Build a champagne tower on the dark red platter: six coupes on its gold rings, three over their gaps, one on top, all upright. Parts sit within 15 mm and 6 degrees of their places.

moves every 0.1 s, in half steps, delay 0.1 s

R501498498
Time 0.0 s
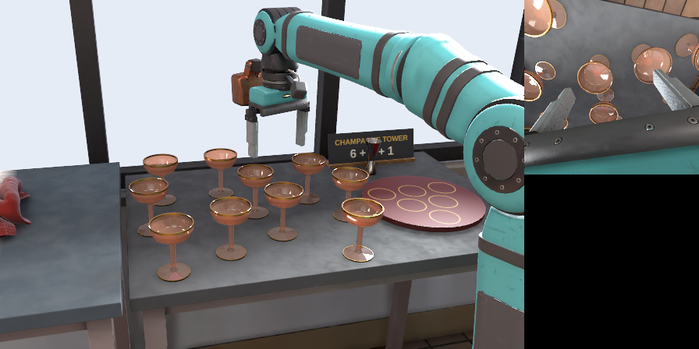C523 R509595501500600500420500440110

E490495
E465484
E434470
E413460
E414460
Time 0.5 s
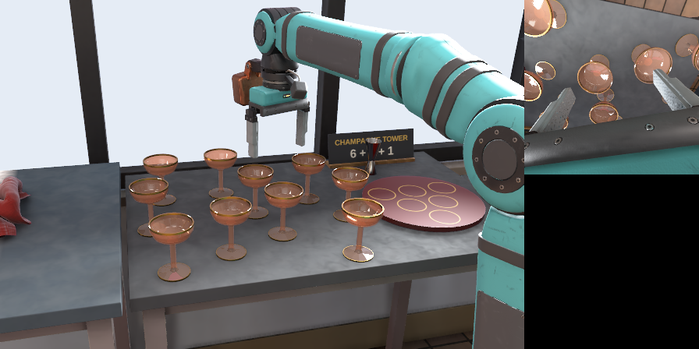C523 R509595501500600500420500440110

E438471
hold
hold
hold
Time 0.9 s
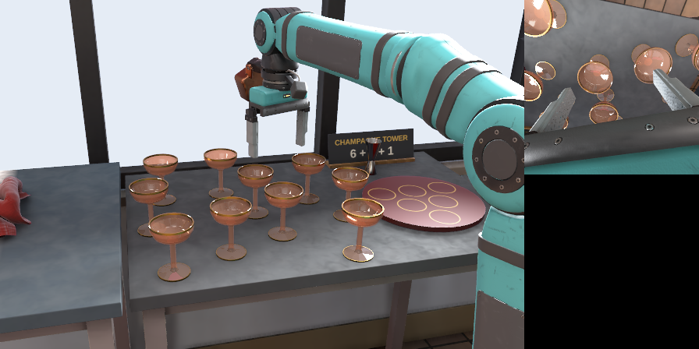C523 R509595501500600500420500440110

hold
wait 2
R509502504
R519506514
R539516532
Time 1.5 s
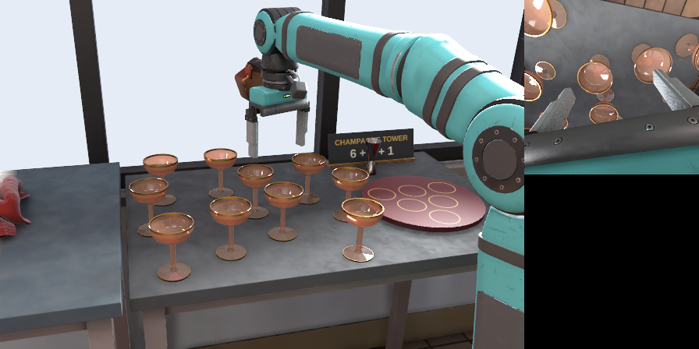C523 R509595501500600500420500440110

R559526549
R578534566
R593540577
R599544584
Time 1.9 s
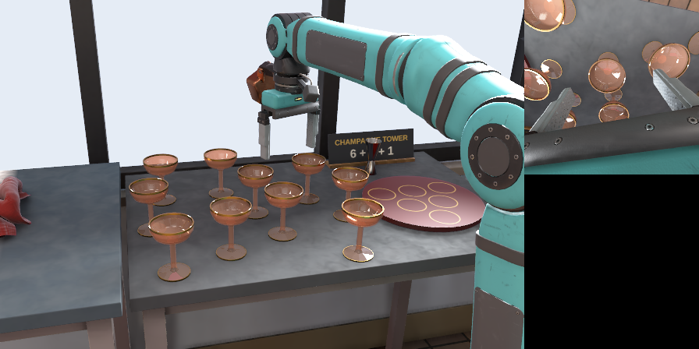C523 R518599509500600500420500440110

R603548587
R604548588
R603548587
R601550585
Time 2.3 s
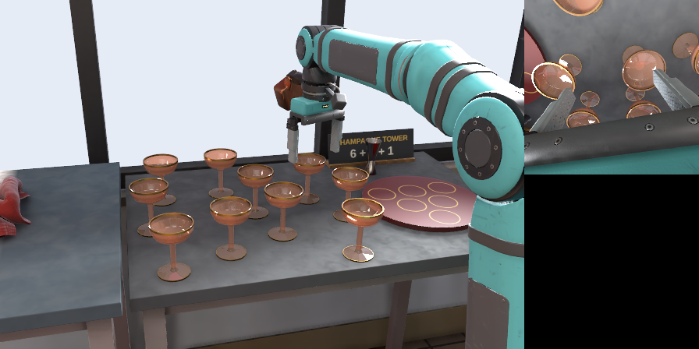C523 R534607522500600499420499440110

R596550582
R585548571
R570544557
R549536539
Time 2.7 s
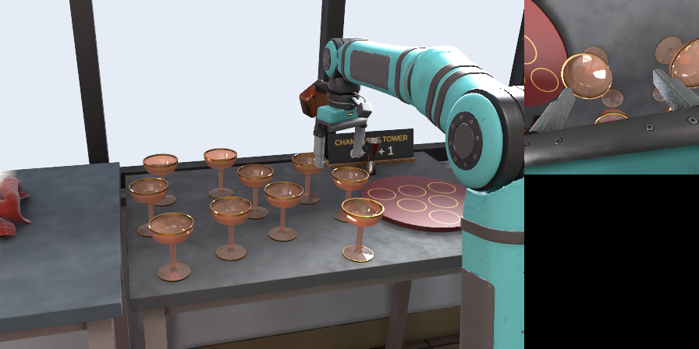C523 R546614534500600499420499440110

R530528523
R516516512
hold
hold
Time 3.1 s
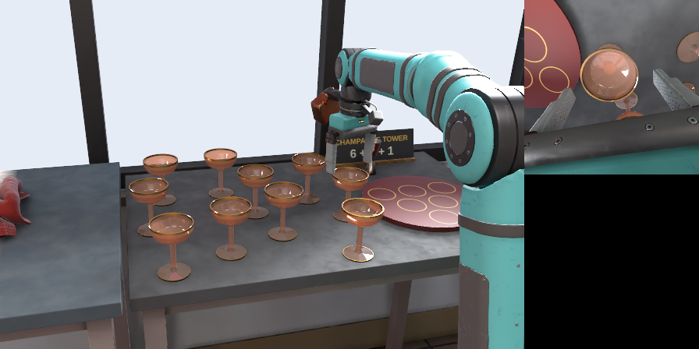C523 R553619539500600500420500440110

hold
R500498497
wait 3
R498496496
R499494494
hold
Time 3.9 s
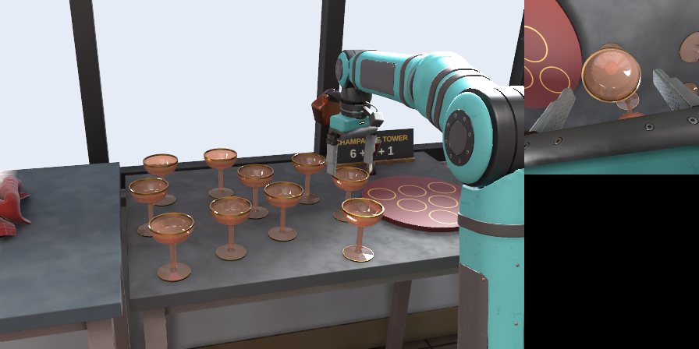C523 R553620540500600500420500440110

hold
hold
hold
R500512497
R500526497
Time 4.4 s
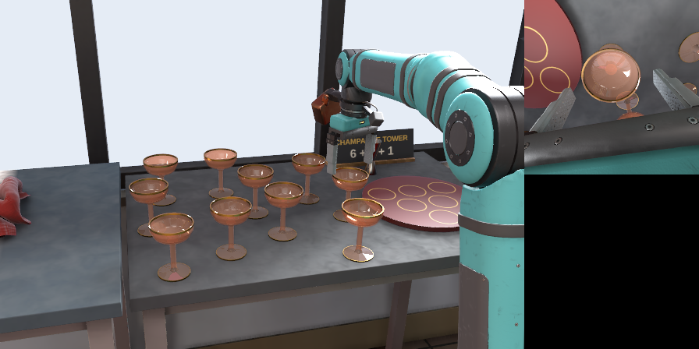C523 R553619539500600500420500440110

R500540497
R500544497
R500534497
R500522497
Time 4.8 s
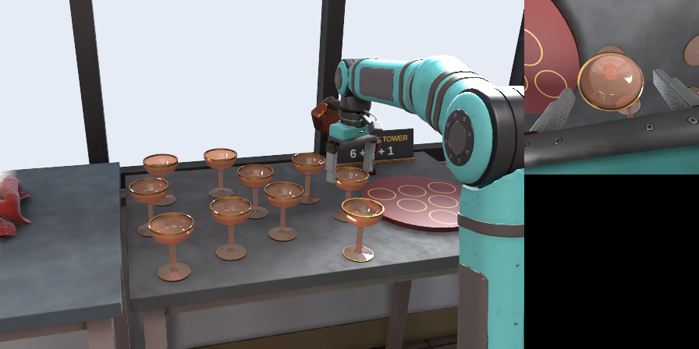C523 R553625539500600500420500440110

hold
R500504497502500501470
hold
R500500497
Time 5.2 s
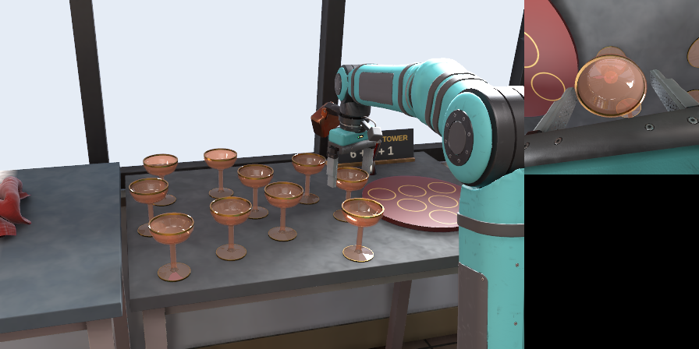C523 R553628539500600500420500440085

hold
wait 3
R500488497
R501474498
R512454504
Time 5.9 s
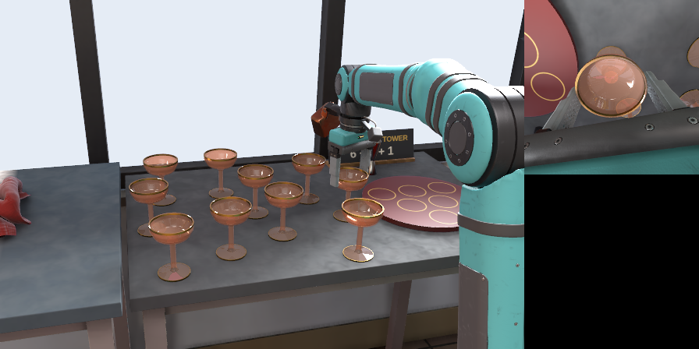C523 R553627539499600500420500440085

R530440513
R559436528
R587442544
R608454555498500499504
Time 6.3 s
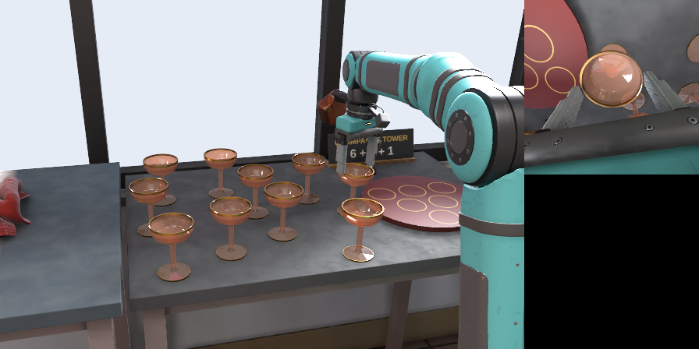C523 R560618543499600500420500440086

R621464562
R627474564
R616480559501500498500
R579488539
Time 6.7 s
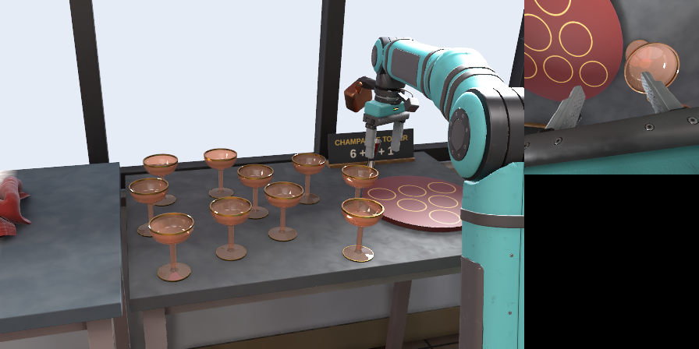C523 R576614552499600500420499440080

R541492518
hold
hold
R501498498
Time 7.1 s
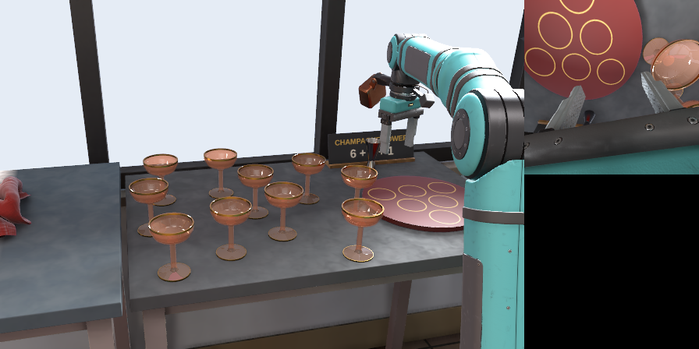C523 R584613556500600500420500440080

R500496497
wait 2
R490500493500500500530
R478504486
R455512474
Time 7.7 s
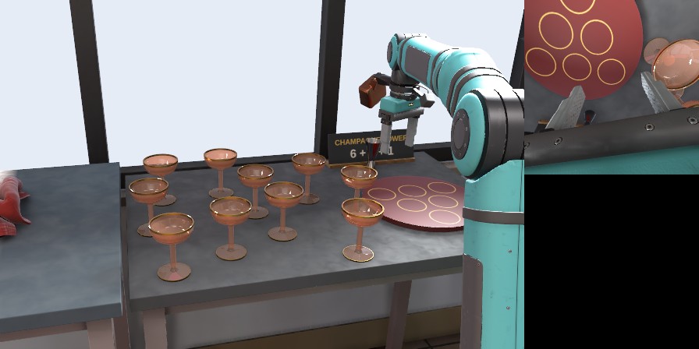C523 R583613555500600500420500440095

R433516463
R413522453
R401526446
R405524447
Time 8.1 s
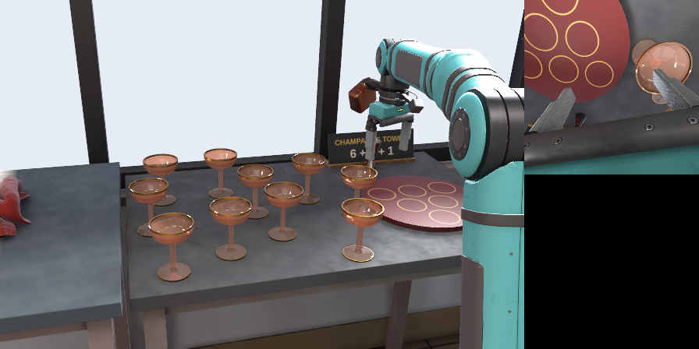C523 R573616550500600500420500440110

R417522454
R439514465
R459510475
R476504485
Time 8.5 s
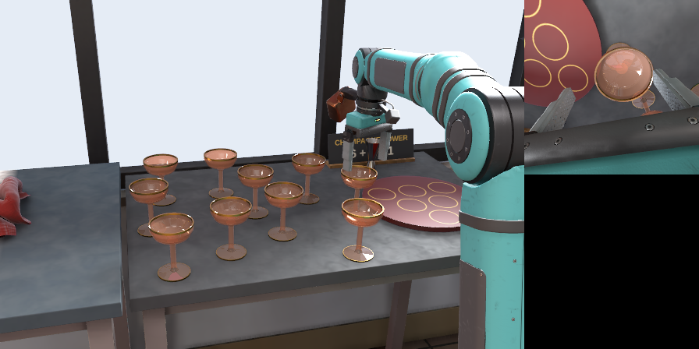C523 R561620544500600500420500440110

R487502490
hold
hold
hold
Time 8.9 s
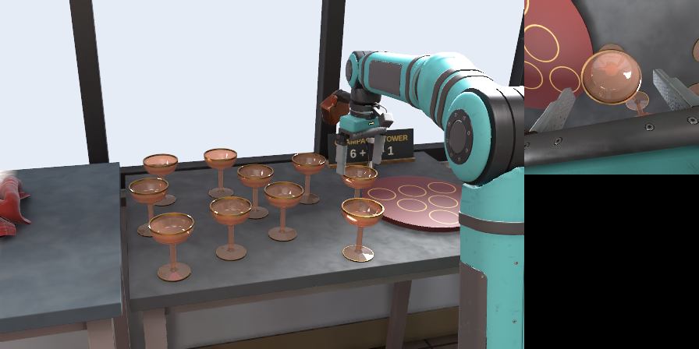C523 R559621543500600500420500440110

hold
R500508500
R500520500
R500532500
R500536497
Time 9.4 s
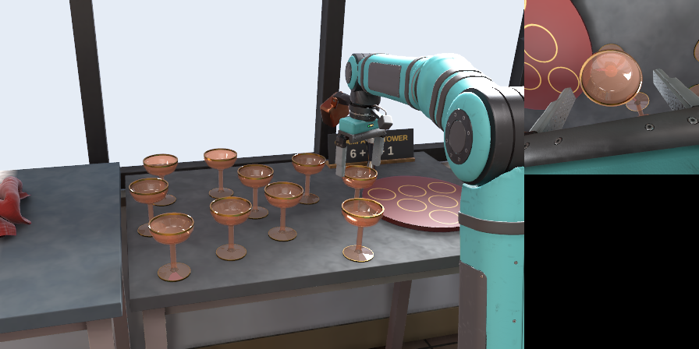C523 R559624543500600500420500440110

R500528497
R500520497
hold
R500504497500500500470
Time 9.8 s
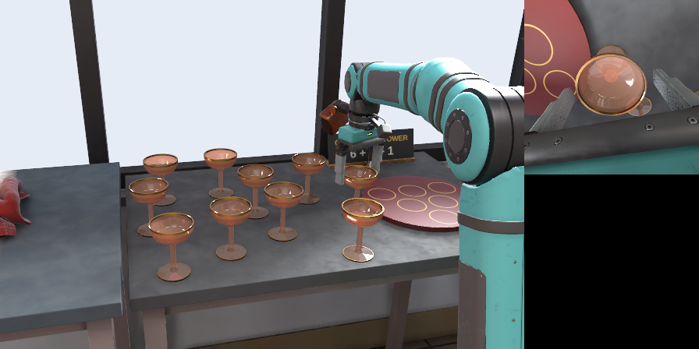C523 R559628543500600500420500440110

hold
R500500497
R500500497
hold
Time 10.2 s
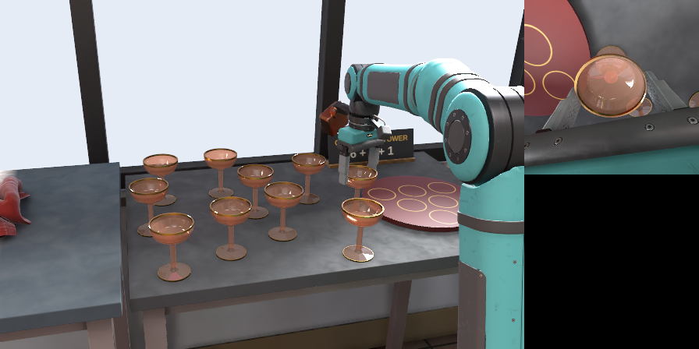C523 R559628543500600500420500440085

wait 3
R500488497
R501474498
R507452500
R518434506
R541426518
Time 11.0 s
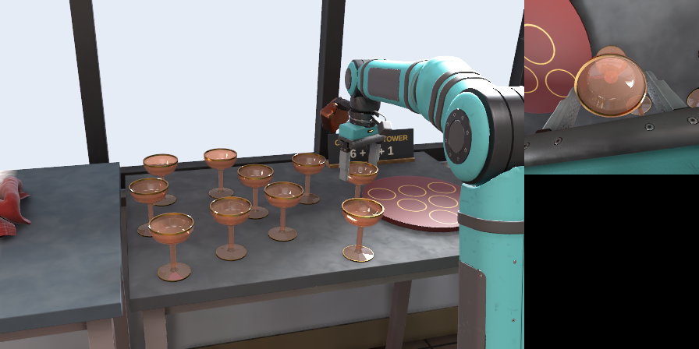C523 R560623543500600500420500440085

R568430533
R593444546
R610458557
R619470561
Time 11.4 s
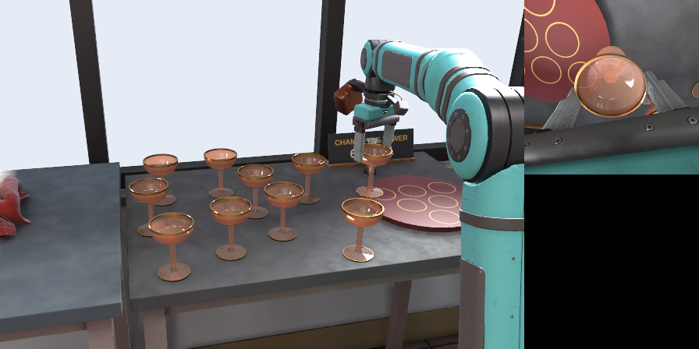C523 R570615548499600500420500440085

R624478565
R627486564
R627492564
R627496564
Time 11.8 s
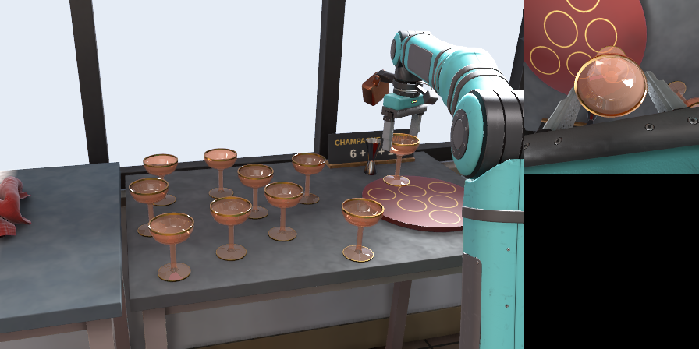C523 R591612560499600500420499440085

R627498564
R625500563
R620502560
R605506553
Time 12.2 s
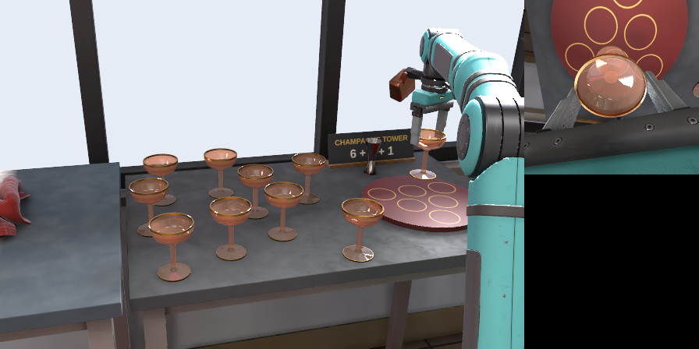C523 R610612570499600500420499440085

R589510544
R563512532
R541512518
R521508508
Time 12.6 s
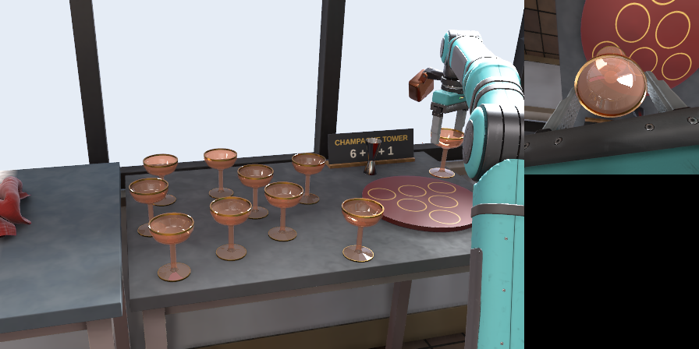C523 R622614577500600500420500440085

hold
hold
hold
hold
R500512497
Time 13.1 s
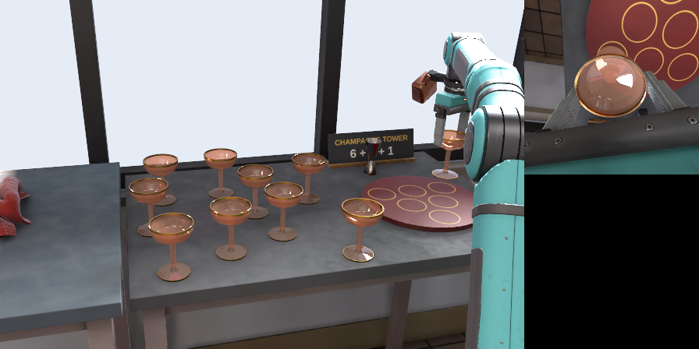C523 R623615577500600500420500440085

R500526497
R498538499
R498540499
R498536496
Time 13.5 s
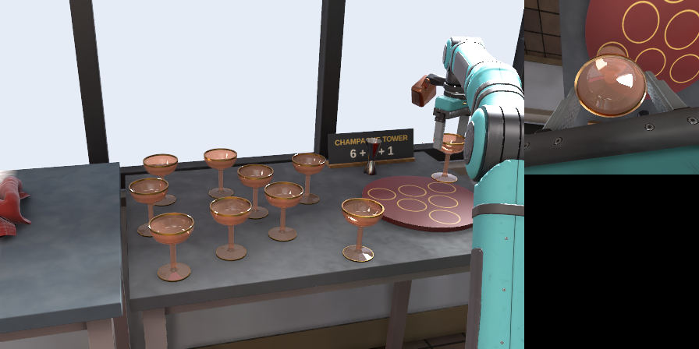C523 R623619577500600500420500440085

R500526497
R500516497
R500508497
hold
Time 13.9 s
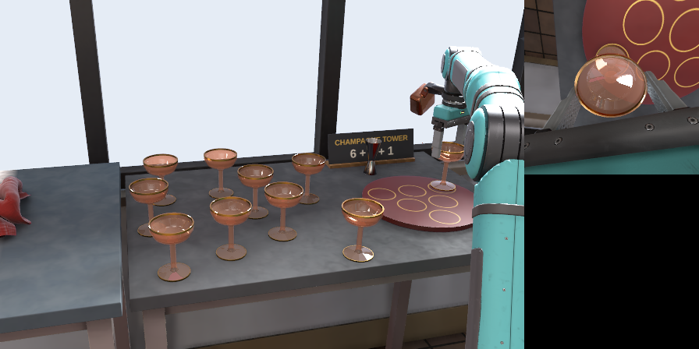C523 R623624577500600500420500440085

R500500497500500500525
hold
hold
hold
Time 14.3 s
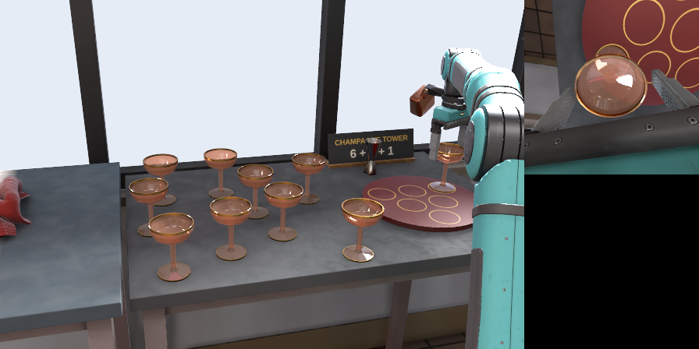C523 R623625577500600500420500440110

R500496497
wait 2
R500482497
R498468496
R491444496
R476428492
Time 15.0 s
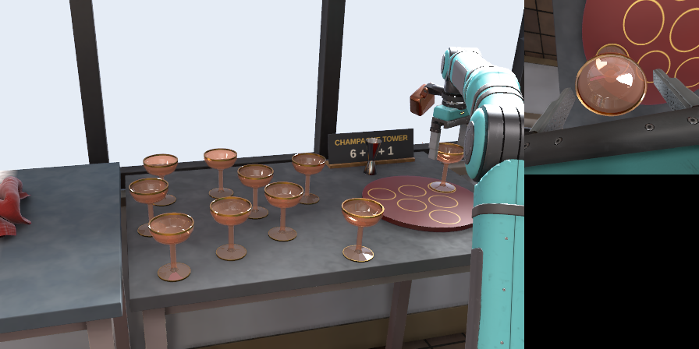C523 R623622577500600500420500440110

R446424489
R412432484
R380450480
R361468476
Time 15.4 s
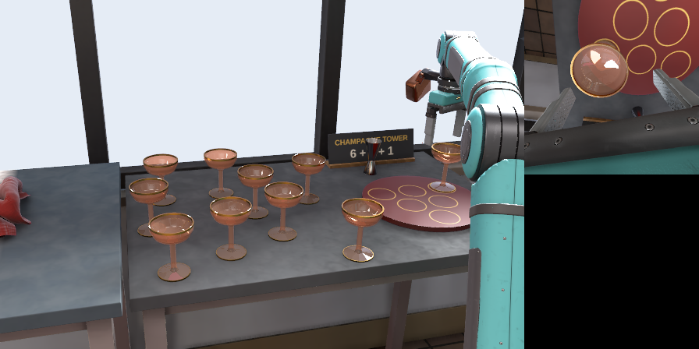C523 R614612576500600500420500440110

R349484475
R346494472
R345504474
R345508474
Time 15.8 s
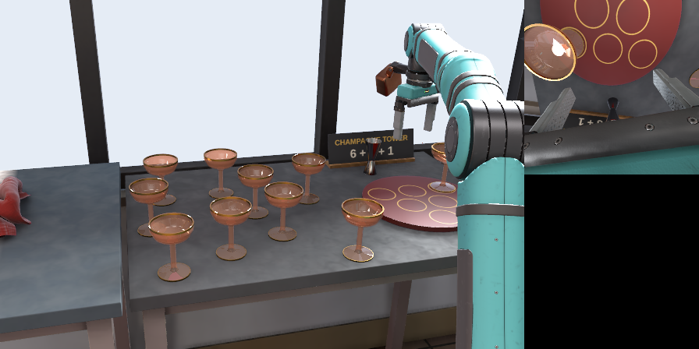C523 R595610573500600500420500440110

R345514474
R343516473
R343518473
R343518473
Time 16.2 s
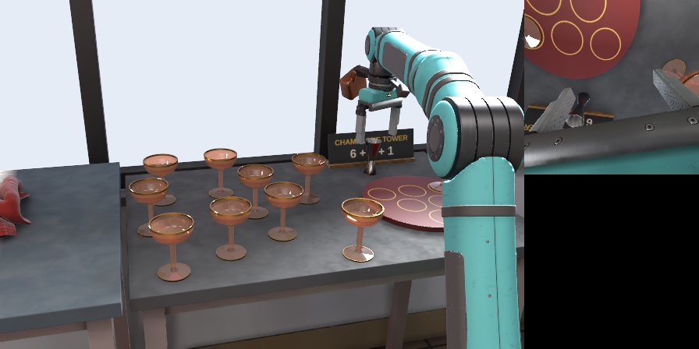C523 R568612569500600500420500440110

R346522472
R351524476
R365526477
R386526479
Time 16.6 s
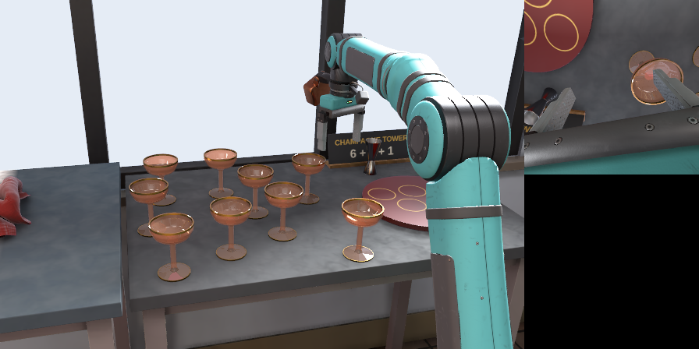C523 R547615566500600500420500440110

R416522485
R446518489
R470512493
R486506495
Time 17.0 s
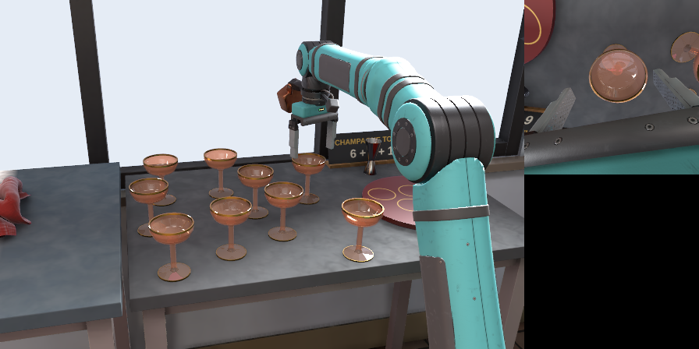C523 R531620564500600500420500440110

hold
hold
hold
hold
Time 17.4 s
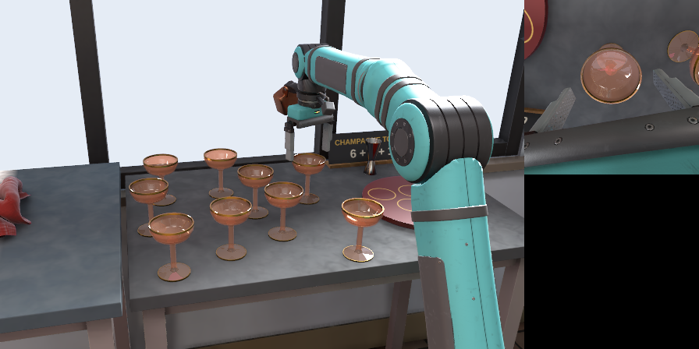C523 R530621563500600500420500440110

R500510497
R500522497
R500532497
R500534497
R500528497
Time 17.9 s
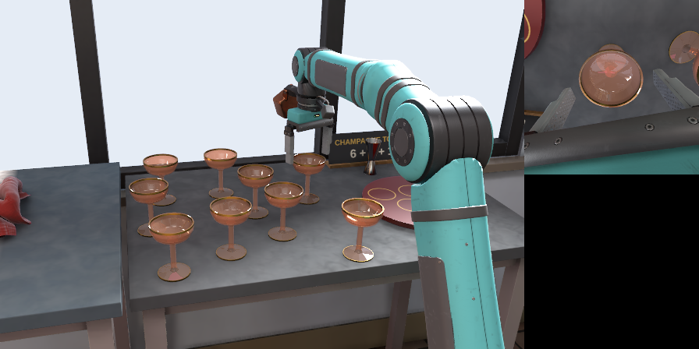C523 R530624563500600500420500440110

R500520497
hold
R500502497501500498470
R500500497
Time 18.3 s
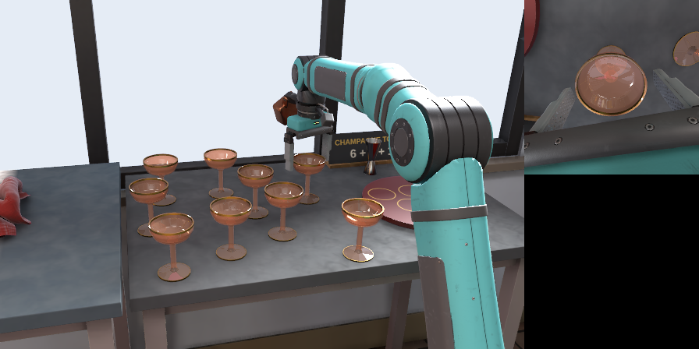C523 R530628563500600500420500440110

R500500497
R500500497
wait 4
R500488497
R504474498
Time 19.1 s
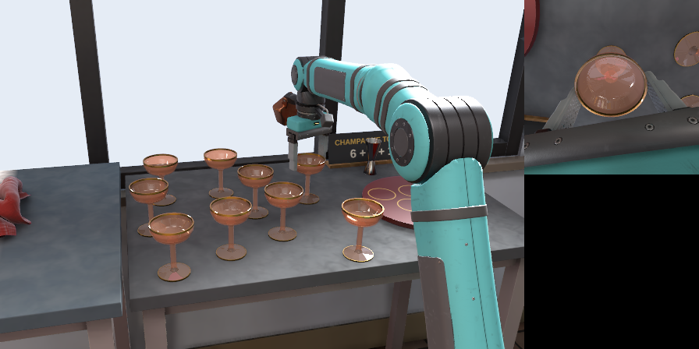C523 R530628563500600500420500440085

R521458498500496500500
R544446501502494501500
R578444506502486501500
R608450510500480500500
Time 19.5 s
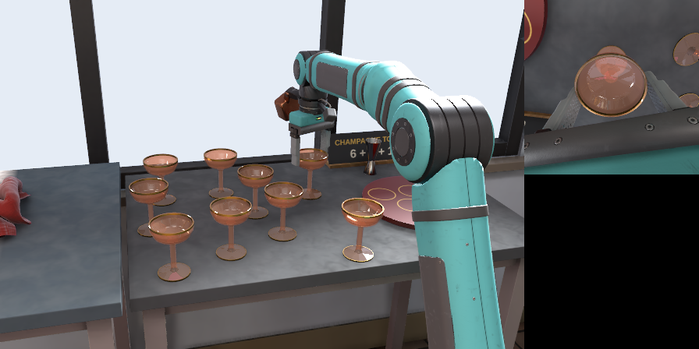C523 R534623564500600500421500439085

R630458513500474500500
R640466513500470500500
R645472512500466500500
R647476512501464499500
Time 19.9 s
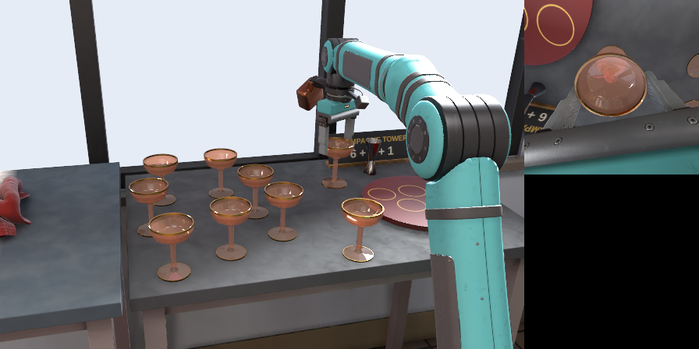C523 R553617566500600500430500428085

R650480513500464497500
R649482515500464497500
R647486514499466498500
R643490513500468500500
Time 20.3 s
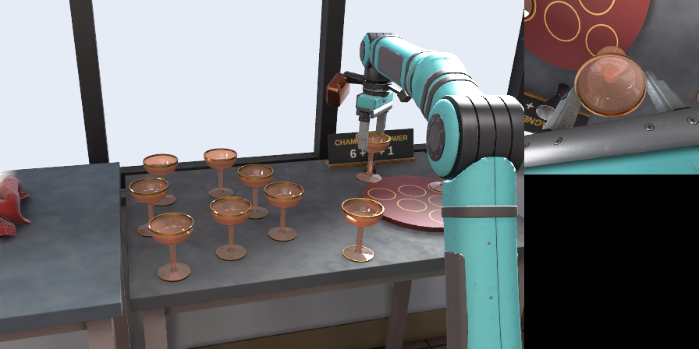C523 R576614569500600500445500416085

R628494510500474500500
R611498509500480500500
R580504506499486498500
R553508503
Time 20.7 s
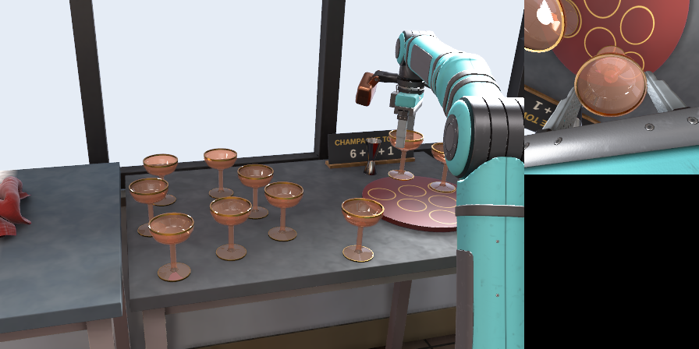C523 R594613570500600500457500410085

R527508501
R513502499502498499500
hold
hold
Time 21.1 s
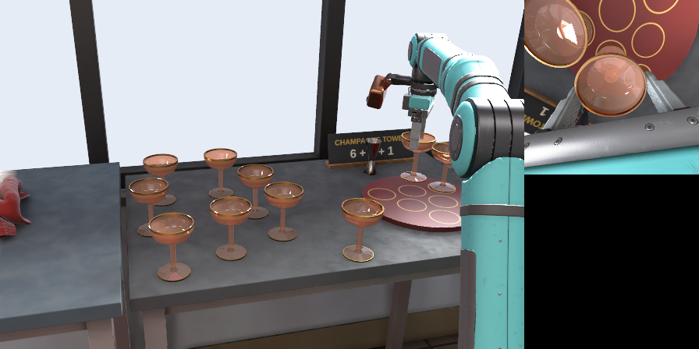C523 R601615571500600500460500408085

hold
hold
R498512496
R498528496
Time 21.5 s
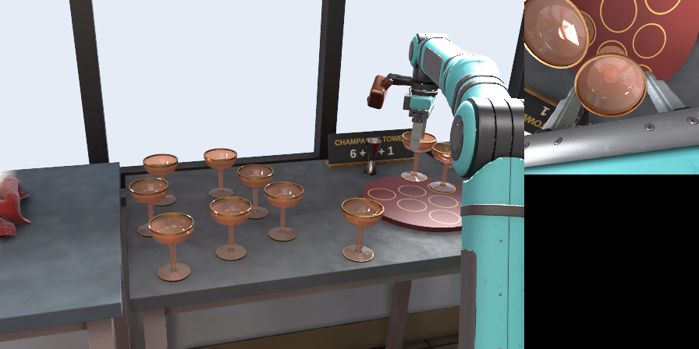C523 R601615571500600500460500408085

R498540496
R499542498
R499534498
R499526498
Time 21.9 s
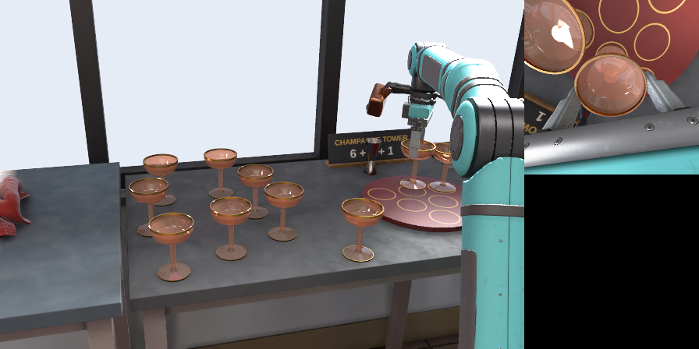C523 R601622571500600500460500408085

R501516497
R500508496
R500504496
R498500496500500500525
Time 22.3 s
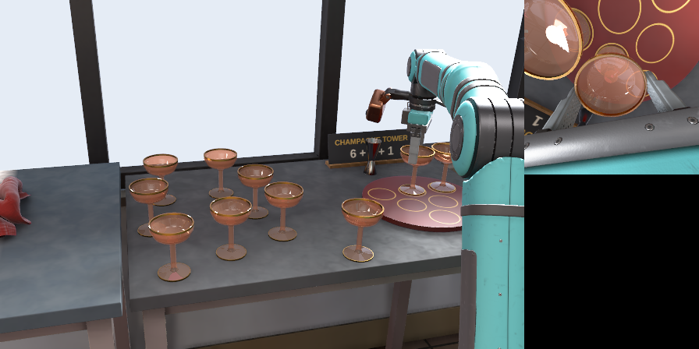C523 R601625571500600500460500408085

hold
R499498498
hold
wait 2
R499484498
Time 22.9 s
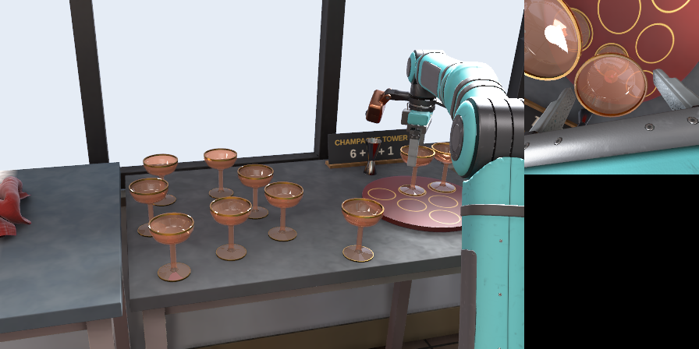C523 R601625571500600500460500408110

R498470496
R496446491
R489428479500502500500
R475424456500508500500
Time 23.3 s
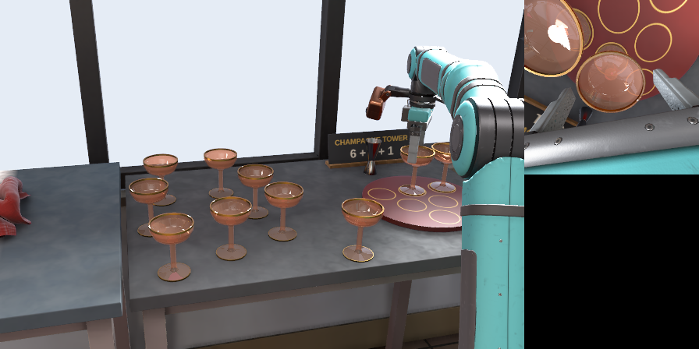C523 R600620571500600500460500408110

R456430430500514500500
R439448402500520500500
R428466384500526500500
R421482374500532500500
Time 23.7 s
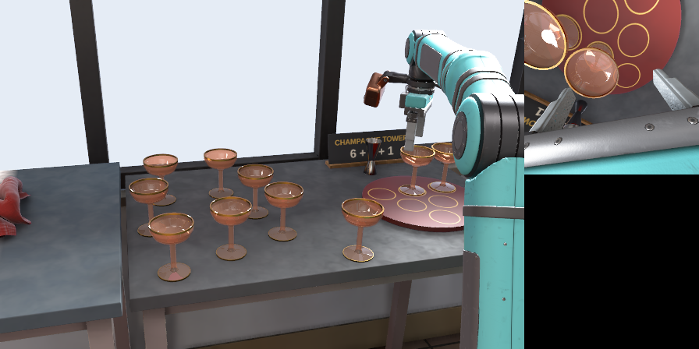C523 R594611561500600500454500411110

R420496370500536500500
R419504369500538500500
R419510369500540500500
R419514368501540502500
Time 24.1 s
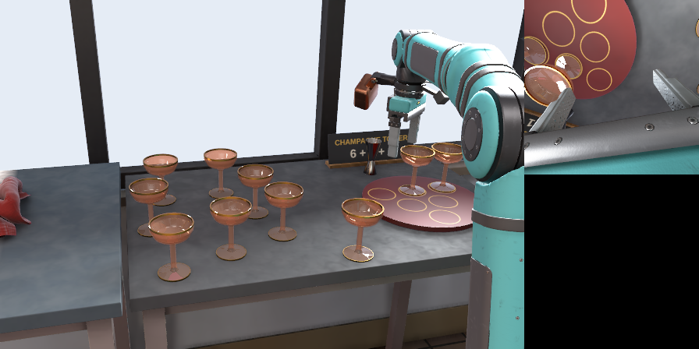C523 R583610544501600500440501420110

R418516368501540502500
R418518369500538503500
R418520369499538501500
R418522372499534502500
